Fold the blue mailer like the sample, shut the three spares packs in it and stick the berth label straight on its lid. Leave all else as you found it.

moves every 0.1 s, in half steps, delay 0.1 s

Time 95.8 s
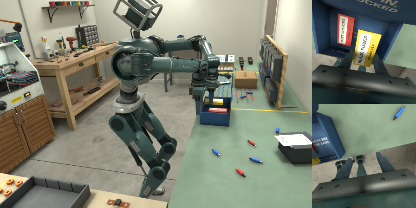C523 R547618506500600500468500405068e488546465 L570624545500600500469500405051e567556619

hold
L503506499
L509534491
L516566486
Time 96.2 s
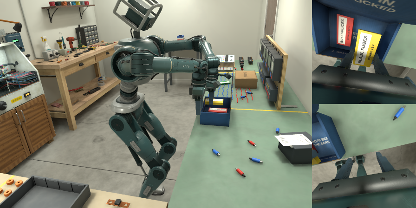C523 R547618506500600500468500405068e488546465 L570625545500600500469500405051e567558619

L513586489
L505586496
L501572498
L500552500
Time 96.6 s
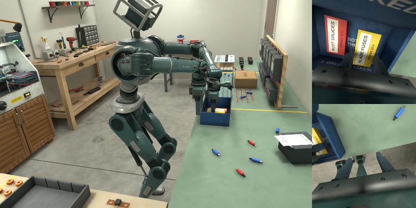C523 R547618506500600500468500405068e488546465 L572643543500600500469500405051e565568615

L500528500
L500510500500500500513
hold
hold
